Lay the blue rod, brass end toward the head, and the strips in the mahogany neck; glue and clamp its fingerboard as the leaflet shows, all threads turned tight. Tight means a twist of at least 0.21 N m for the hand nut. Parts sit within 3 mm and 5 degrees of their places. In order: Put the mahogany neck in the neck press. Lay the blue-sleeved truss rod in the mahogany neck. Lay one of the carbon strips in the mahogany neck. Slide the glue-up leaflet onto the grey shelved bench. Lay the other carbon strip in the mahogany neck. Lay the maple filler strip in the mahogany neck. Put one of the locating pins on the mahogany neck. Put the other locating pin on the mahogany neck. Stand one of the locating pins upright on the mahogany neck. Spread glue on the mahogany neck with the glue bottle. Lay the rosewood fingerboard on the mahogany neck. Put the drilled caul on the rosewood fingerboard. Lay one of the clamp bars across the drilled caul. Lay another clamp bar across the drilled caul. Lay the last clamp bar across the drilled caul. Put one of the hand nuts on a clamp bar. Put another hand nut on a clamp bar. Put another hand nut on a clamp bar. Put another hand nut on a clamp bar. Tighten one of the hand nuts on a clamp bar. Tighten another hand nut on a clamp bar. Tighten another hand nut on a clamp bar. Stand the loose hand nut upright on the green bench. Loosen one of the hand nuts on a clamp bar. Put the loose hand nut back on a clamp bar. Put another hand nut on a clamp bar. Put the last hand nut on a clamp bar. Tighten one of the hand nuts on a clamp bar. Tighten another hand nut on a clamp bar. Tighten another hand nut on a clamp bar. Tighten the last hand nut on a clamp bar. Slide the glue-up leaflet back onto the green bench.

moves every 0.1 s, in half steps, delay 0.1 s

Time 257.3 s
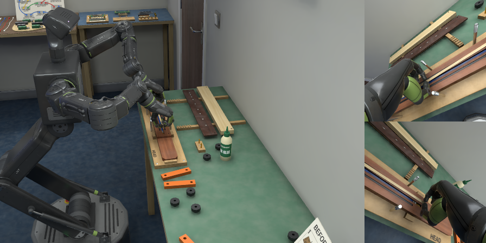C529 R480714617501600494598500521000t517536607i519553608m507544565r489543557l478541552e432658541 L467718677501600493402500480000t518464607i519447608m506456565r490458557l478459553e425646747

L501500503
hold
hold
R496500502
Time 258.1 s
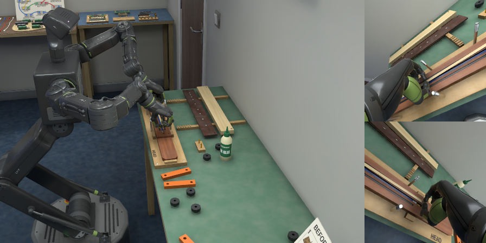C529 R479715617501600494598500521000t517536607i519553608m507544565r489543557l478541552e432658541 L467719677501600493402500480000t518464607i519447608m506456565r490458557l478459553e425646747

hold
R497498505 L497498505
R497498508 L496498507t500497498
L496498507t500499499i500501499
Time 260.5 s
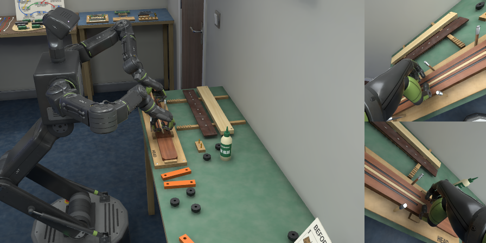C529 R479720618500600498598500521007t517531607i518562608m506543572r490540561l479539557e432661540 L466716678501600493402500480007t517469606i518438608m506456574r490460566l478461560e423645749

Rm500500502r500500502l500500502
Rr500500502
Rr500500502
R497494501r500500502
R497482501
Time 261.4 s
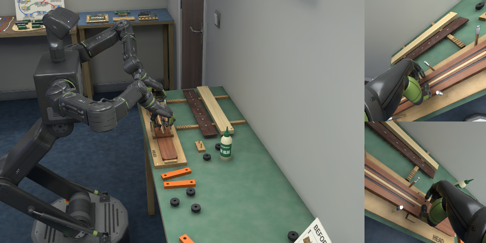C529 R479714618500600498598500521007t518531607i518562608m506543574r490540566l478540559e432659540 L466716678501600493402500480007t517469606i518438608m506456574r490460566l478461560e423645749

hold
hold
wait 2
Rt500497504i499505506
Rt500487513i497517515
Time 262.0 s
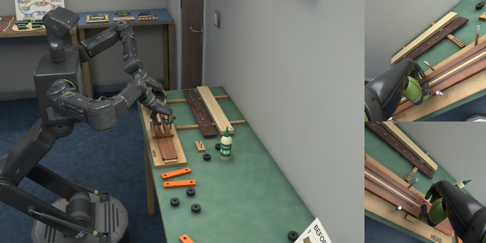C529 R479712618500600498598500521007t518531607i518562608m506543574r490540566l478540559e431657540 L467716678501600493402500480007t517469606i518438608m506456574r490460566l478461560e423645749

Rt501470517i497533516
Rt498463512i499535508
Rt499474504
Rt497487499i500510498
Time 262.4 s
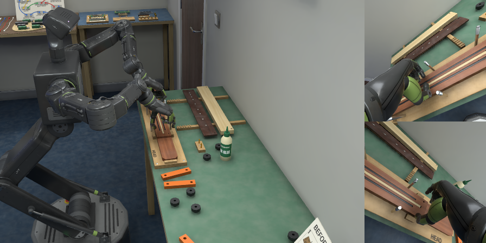C529 R479712618500600498598500521052t518503624i515596626m506543574r490540566l478540559e431657540 L466716678501600493402500480007t517469606i518438608m506456574r490460566l478461560e423645749

Rt498494499
hold
R499494502t499509501i500495502 L497496501
R499484502t500514502i500489502 L497486501
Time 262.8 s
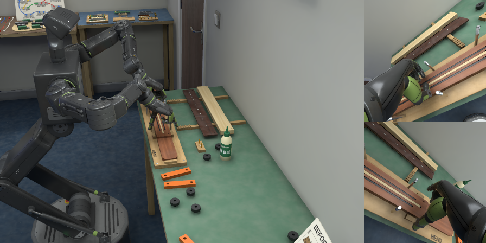C529 R479712618500600498598500521072t515488623i515606624m506543574r490540566l478540559e431657540 L466716678501600493402500480007t517469606i518438608m506456574r490460566l478461560e423645749

R503476499t500514501i500489501 L497474501e492480497
R526472493i500488500 L499450502
R556474483i500490500 L498430503
R587484475503500499500i500488500 L494414513500502500500
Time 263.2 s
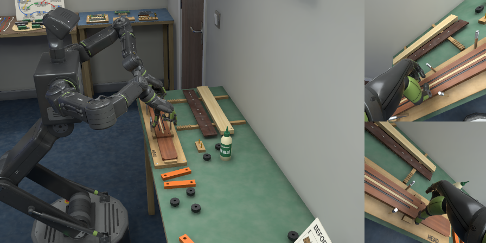C529 R482708618501600498598500521050t515503626i515592625m506543574r490540566l478540559e431656540 L466710678501600493402500480007t517469606i518438608m506456574r490460566l478461560e422641749

R609494470t500502498i500489500 L488410530502506501500
R617498465502500501500t500509500i500489500e526498523 L478426562503510502500e438478558
R613502467t500511500i500488500 L467450590504514500500e418496581
R586520476t500511500i500488500 L461476608504516500500
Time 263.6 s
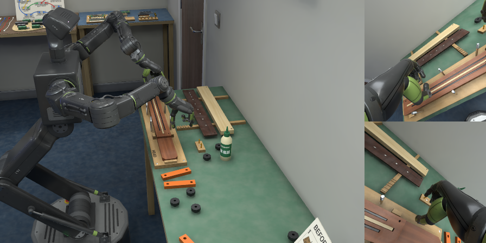C529 R504707611499600500598501521038t515507625i515578626m506543574r490540566l478540559e435656543 L464693685501600494401500484007t517469606i518438608m506456574r490460566l478461560e412635756

R555540485t500509500i500488500 L458492615504518500500
R524542492t500510500i500494500 L458498615504520500500
R506530499t500510500i500496500 L458498615504520500500
R497514501t500511500 L456498614504520500500e384562557
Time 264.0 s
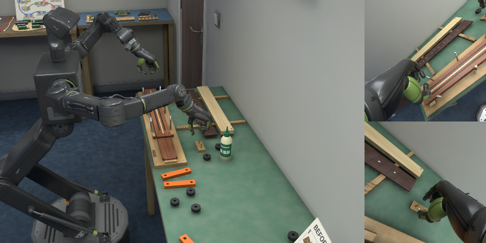C529 R518713608499600500598501521018t515520625i515564626m506543574r490540566l478540559e439659548 L456690709500600497400500498007t517469606i518438608m506456574r490460566l478461560e390643776

R497504501t500503499i501494499m500500499 L458498615504520500500
Rt500504500i500499500m500501500 L458498615503520502500
Rt500503500 L460500616502522501500
Rt500503500m500500501 L461498615502522501500
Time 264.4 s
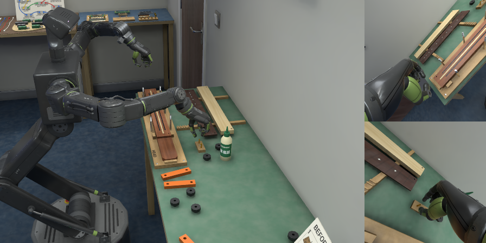C529 R518715608500600500598500521008t515528624i516560625m506543574r490540566l478540559e439660548 L447690734500600499401500512007t517469606i518438608m506456574r490460566l478461560e365658785

Ri500501500 L459498614503522499500
L457498613503522499500
L459498609502522501500
L466500595502520501500
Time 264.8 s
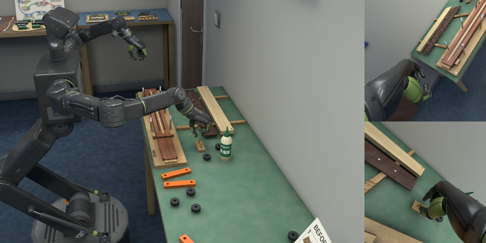C529 R518715608500600500598500521006t515531624i516562626m506544575r490540566l478540559e439660548 L438690758501600499404501528007t517469606i518438608m506456574r490460566l478461560e348670786

L473504573502516501500
L483510541502510501500e490512496
L492514516e497512498
L498510503
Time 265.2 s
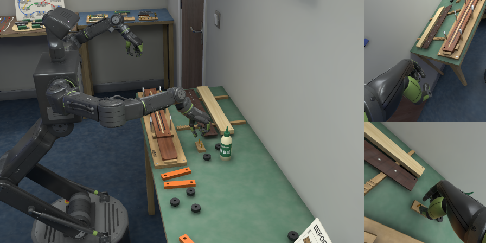C529 R518715608500600500598500521006t515531624i516562626m506544575r490540566l478540559e439660548 L432691775500600499408501539007t517469606i518438608m506456574r490460566l478461560e343674785

hold
hold
hold
hold
L498498496
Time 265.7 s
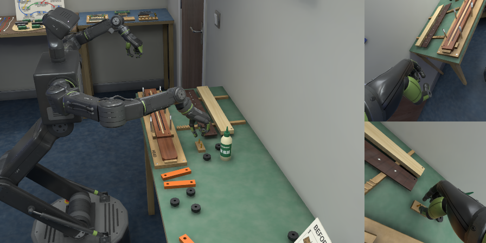C529 R518715608500600500598500521006t515531624i516562626m506544575r490540566l478540559e439660548 L432692775500600499408500540007t517469606i518438608m506456574r490460566l478461560e343674784

R500498496 L499498494
L499496494
hold
hold
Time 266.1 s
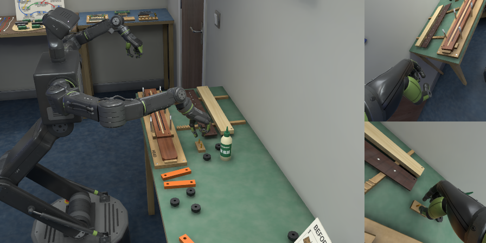C529 R518715608500600500598500521006t515531624i516562626m506544575r490540566l478540559e439660548 L432692775500600500408500540007t517469606i518438608m506456574r490460566l478461560e343674784

hold
R497510498
R497522498
R497528498
R498524499
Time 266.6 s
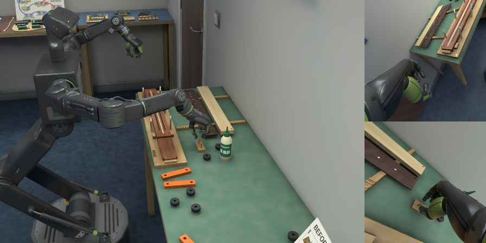C529 R518718607500600500598500521006t515531624i516562626m506544575r490540566l478540559e439661548 L432692775500600499408500540007t517469606i518438608m506456574r490460566l478461560e343674784

R498514499
hold
hold
Rt500505500i501494500
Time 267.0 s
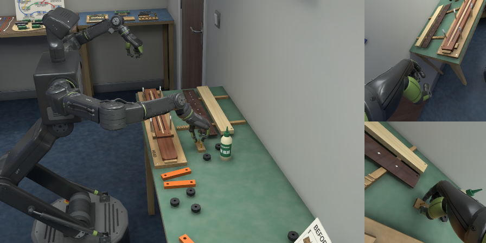C529 R518722607500600500598500521006t515531624i516562626m506544575r490540566l478540559e440662548 L432692775500600499408500540007t517469606i518438608m506456574r490460566l478461560e343674784

hold
Ri500494500
Rt500504500i500494500
Rt500504500i501494499
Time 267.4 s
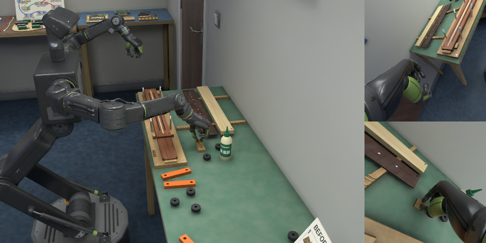C529 R518722608500600500598500521000t515536624i516556626m506543575r490540566l478540559e440662548 L432692775500600499408500540007t517469606i518438608m506456574r490460566l478461560e343674784

Rt500504500i501495499
R499498497t500503498i501495498m500500499
Rt501508497i501491497m500500497r500501498l501500499
Rt501510496i502489496r500500497l501500497
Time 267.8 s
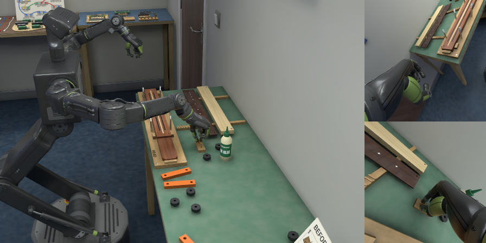C529 R518721607500600500598500521000t515537624i517553626m506544574r490540566l478540559e440662548 L432692775500600499408500540007t517469606i518438608m506456574r490460566l478461560e343674784

Rm500500497
Rt501506498i501493498m500500497r500500497l500500498
Rt501504499i500496499m500500497r500500497l500500498
Ri500495498m500500497r500501498
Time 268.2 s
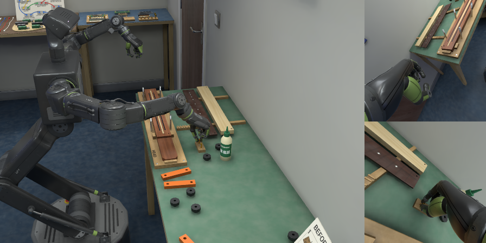C529 R518721607500600500598500521000t515538624i517553626m506544570r490540562l479540556e440662548 L432692775500600499408500540007t517469606i518438608m506456574r490460566l478461560e343674784

R498496499l500501499
R498488499
R498478499
R498468499
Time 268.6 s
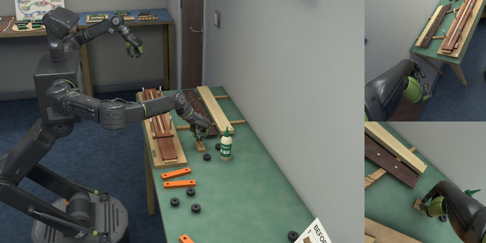C529 R518720608500600500598500521000t516537624i516553626m506544568r491541560l479541555e440662548 L432692775500600499408500540007t517469606i518438608m506456574r490460566l478461560e343674784

R497456498
R499434497
R497416501
R489412521e499464509
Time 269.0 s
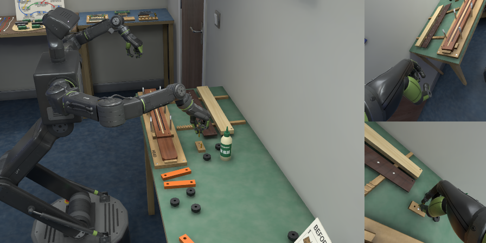C529 R518709607500600500598500521000t516537624i516553626m506544567r491541560l479541555e439659547 L432692775500600499408500540007t517469606i518438608m506456574r490460566l478461560e343674784

R479422544e505462518
R467452571e515468528
R458482589500502500500e523476538
R455498597e526480545
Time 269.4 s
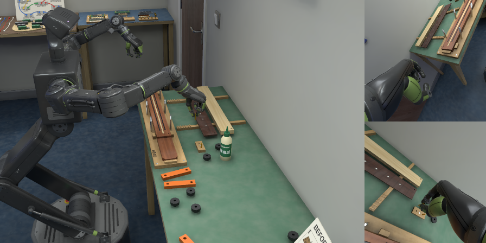C529 R512696619500600500598500521000t516537624i516553626m506544567r491541560l479541555e440652551 L432692775500600500408500540007t517469606i518438608m506456574r490460566l478461560e343674784

R454500599t501506499e527480550
R454500599t501506498i501494498r499501499
R455498597t501507498i501493498m500500499l500500499
R455498597m500501498r500501498 L499498497
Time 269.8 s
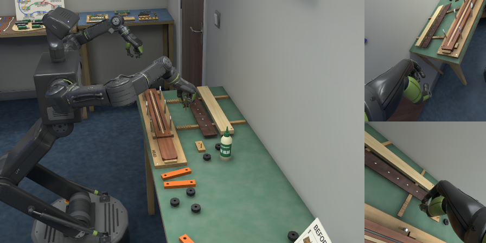C529 R502696641500600500598500520000t516538624i516553626m506544567r490541560l479541555e446647562 L432692775500600499408500540007t517469606i518438608m506456574r490460566l478461560e343674785

R452498598502498501500l500500498
R452498598
R455498597i501492497m500500499
R455498597e513480591
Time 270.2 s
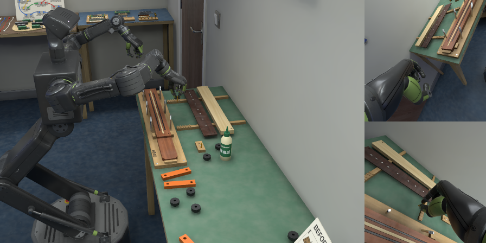C529 R492696662500600500598500521000t516538624i516553626m506545566r490542558l478541553e452644578 L432693775500600499408500540007t517469606i518438608m506456574r490460566l478461560e343674785

R455498597
R454498596t500508498m500500499r499501499
R454498596
R455496597501500498500l500501499
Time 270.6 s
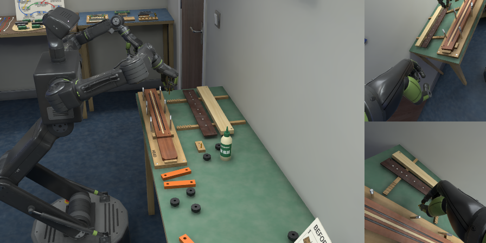C529 R482696684500600500598500520000t515538624i516553626m506545565r490543558l478541552e454641598 L432693775500600499408500540007t517469606i518438608m506456574r490460566l478461560e343674785

R455496597t501508497r500500499
R454498596m500500499e485514602
R452498598i501491497e487542603
R455498597e479544600
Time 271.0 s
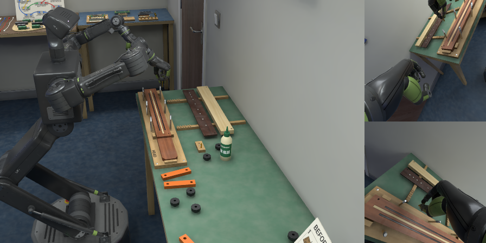C529 R472696705500600500598500520000t515538624i516553626m506545564r490543557l478542552e451642619 L432692775500600500408500540007t517469606i518438608m506456574r490460566l478461560e343674785

R456502595t501509497i502490497e465528601
R459514588r500501499e458524596
R462532575e459532583
R477552544e480548551
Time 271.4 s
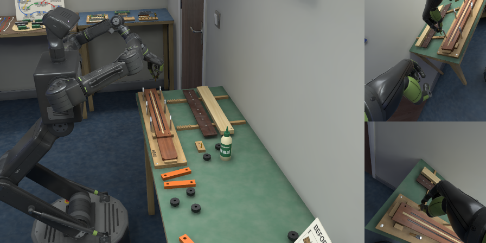C529 R463699726500600500598500520000t515538624i517553626m506545563r490543556l478542551e445649640 L432693775500600500408500540007t517469606i518438608m506456574r490460566l478461560e343674785

R491562514e500556519
R500550496e506546509
R502530494e503526502
R499512497t501506498i500493497e498512506
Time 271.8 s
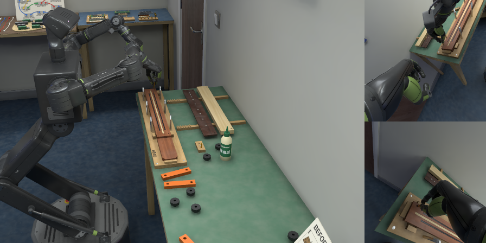C529 R461710729500600500598500520000t515538624i517553626m506545563r490543556l478542551e443659646 L432692775500600500408500540007t517469606i518438608m506456574r490460566l478461560e343674785

Rt501504499i500496498m500500501r500499501l501499501
Rm500500503r500498502l501499502
Rr500498503
Rm500499503l501500502
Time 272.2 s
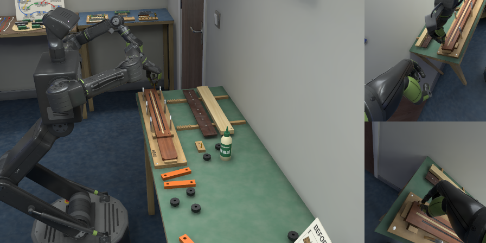C529 R461711730500600500598500521000t516538624i516554626m506544565r490542558l478541553e443661646 L432693775500600499408500540007t517469606i518438608m506456574r490460566l478461560e343674785

hold
hold
R499500497
R500502496500502500500
R500504496
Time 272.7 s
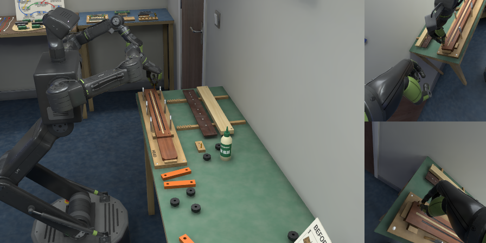C529 R462712730500600500598500521000t516538624i516554626m506543567r490541559l479541554e443661646 L432692775500600499408500540007t517469606i518438608m506456574r490460566l478461560e343674785

R499504497
R499502497
R499502497e498512506
hold
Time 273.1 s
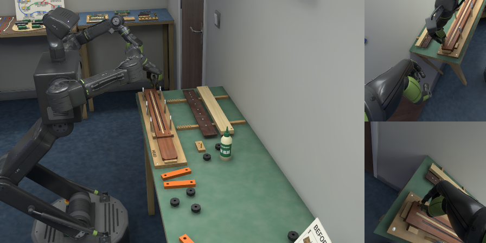C529 R462713729500600500598500520000t516538624i516554626m506543567r490541559l479541554e443661646 L432692775500600499408500540007t517469606i518438608m506456574r490460566l478461560e343674785

hold
hold
hold
R498500499i501495499
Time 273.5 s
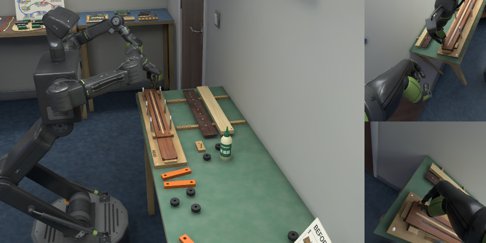C529 R462713729500600500598500520000t516538624i516554626m506543567r490541559l479541554e444663646 L432693775500600499408500540007t517469606i518438608m506456574r490460566l478461560e343674785

R499502497t501506498i501494498
R499502497t501507498i501492498m500501499r500501499l500500499
Rt501508497i501492497m500501498r500501498
Rt501508497i501491497m500500497l500501498
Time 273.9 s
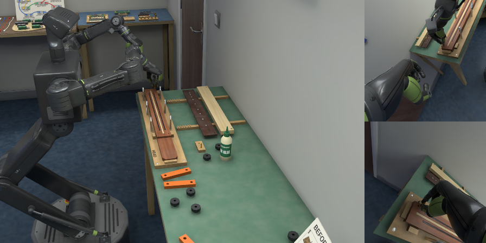C529 R462713729500600500598500520000t516538624i516554626m506544567r490542559l479541554e444663646 L432692775500600499408500540007t517469606i518438608m506456574r490460566l478461560e343674785

Rt501509497i501490496m500500497r500501498
Rm500501498l500501498
R497502498r500501498
hold
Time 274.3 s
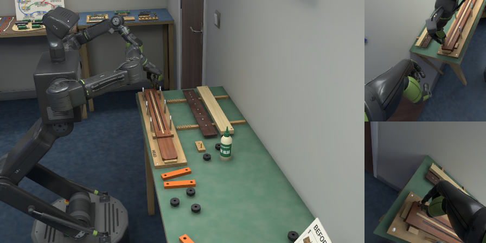C529 R462713729500600500598500520000t516538624i516553626m506545564r490543557l478542551e444663646 L432692775500600499408500540007t517469606i518438608m506456574r490460566l478461560e343674785

R497504498e498512503
R497506498t501506498i501493498m500500499e499518502
R497506498t500502499i500498499m500500499
Rt500491501i499511501m500498503r500498504l500498503
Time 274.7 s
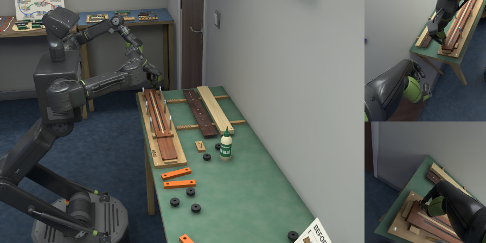C529 R462714730500600500598500520000t516540623i517551625m506545563r490543556l478542551e444665646 L432692775500600499408500540007t517469606i518438608m506456574r490460566l478461560e343674785

Rt499493501i498511501m500499507l500499503
Ri499509500m500499504r500497504l501498506
Rm500498504r500499505l500500503
Rt500499500m500499504l500500503
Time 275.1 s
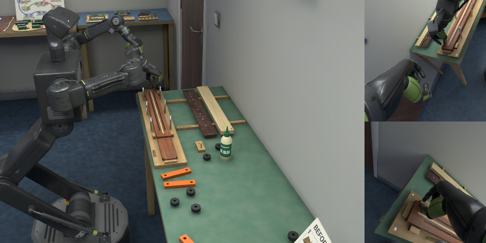C529 R462714730500600500598500520004t515533624i515561625m506544568r490540560l478540556e444665646 L432692775500600499408500540007t517469606i518438608m506456574r490460566l478461560e343674785

Rm500499504r500501503l500500502
Rr500500502
Rm500501502r500500502
Rl500500501
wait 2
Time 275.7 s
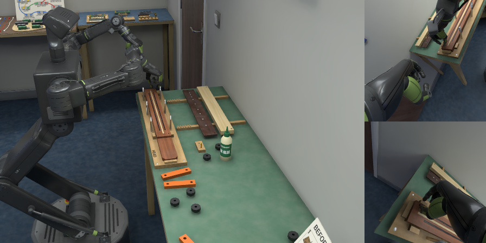C529 R462714730500600500598500520005t515532624i516562625m507543574r490540565l478540559e444665646 L432693775500600499408500540007t517469606i518438608m506456574r490460566l478461560e343674785

R498486496l501499501
R498470496t500499500e495478504
R501444491500498500500e497460498
R508430477e505458484
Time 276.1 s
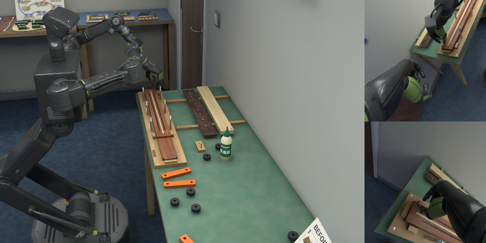C529 R462710729500600500598500520006t515532624i516562625m507543574r490540566l479539560e444663646 L432693775500600499408500540007t517469606i518438608m506456574r490460566l478461560e343674785

R523444437500500500500e529468447
R540470400e547484414
R550488380e551494390
R551496378e542500389
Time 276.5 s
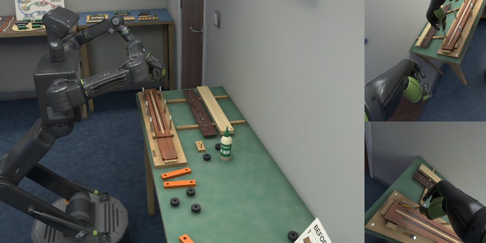C529 R468700714501600500598499520006t515531624i516562625m507543574r490540566l479539560e450656634 L432692775500600499408500540007t517469606i518438608m506456574r490460566l478461560e343674785

R549498377e532506385
R548498379
R548498379
R549498377
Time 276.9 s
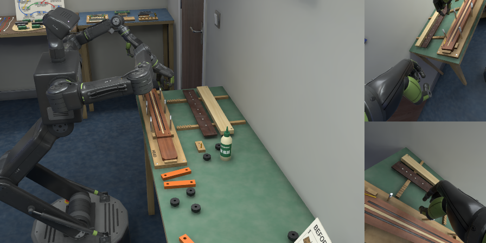C529 R480700689500600500598500520006t515531624i516562625m507543574r490540566l479539560e457657608 L432693775500600499408500540007t517469606i518438608m506456574r490460566l478461560e343674785

R549500377
R549500377
R549498377
R548498379
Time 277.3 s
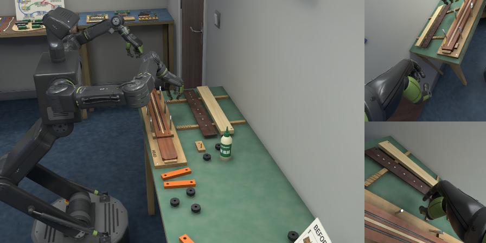C529 R491700662500600500598500520006t515531624i516562625m507543574r490540566l479539560e456658583 L432692775500600499408500540007t517469606i518438608m506456574r490460566l478461560e343674785

R548498379
R551498378
R551496378
R549498377
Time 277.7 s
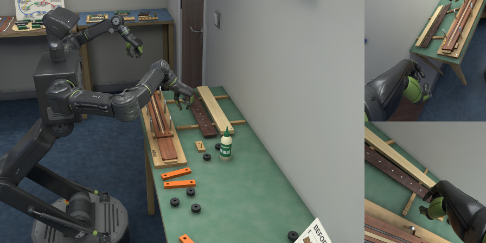C529 R503700637500600500598500520006t515531624i516562625m507543574r490540566l479539560e449661562 L432692775500600499408500540007t517469606i518438608m506456574r490460566l478461560e343674785

R548498379
R548500379
R548510383
R543524395
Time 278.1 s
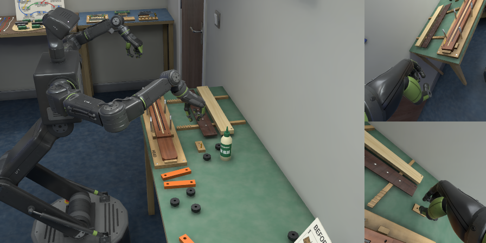C529 R514700611500600501598500520006t515531624i516562625m507543574r490540566l479539560e441664549 L432692775500600499408500540007t517469606i518438608m506456574r490460566l478461560e343674785

R528550430
R511568467
R502560489
R499536497
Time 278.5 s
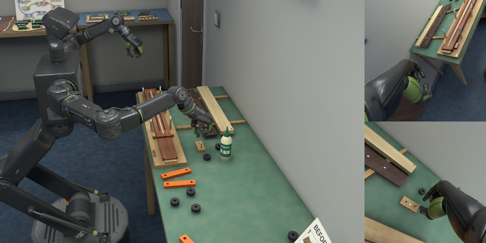C529 R520712598500600501598500520006t515531624i516562625m507543574r490540566l479539560e436669544 L432692774500600500408500540007t517469606i518438608m506456574r490460566l478461560e343674785

R497516501
hold
hold
hold
R498504499
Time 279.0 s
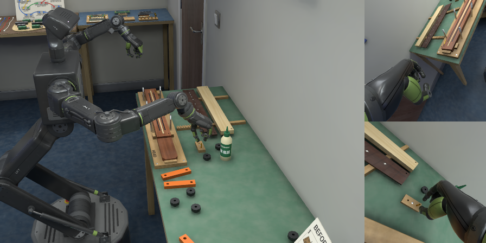C529 R520716598500600501598500520006t515531624i516562625m507543574r490540566l479539560e436671543 L432692775500600500408500540007t517469606i518438608m506456574r490460566l478461560e343674785

R498512499
R498520499
R497522501
R499520502
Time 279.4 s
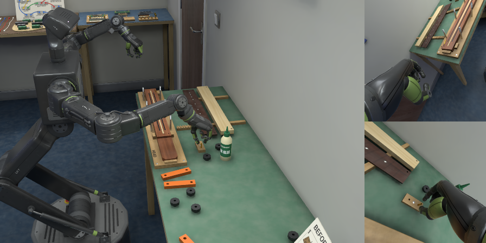C529 R520719598500600500598500520006t515531624i516562625m507543574r490540566l479539560e436672543 L432692775500600500408500540007t517469606i518438608m506456574r490460566l478461560e343674785

R499516502
hold
hold
hold
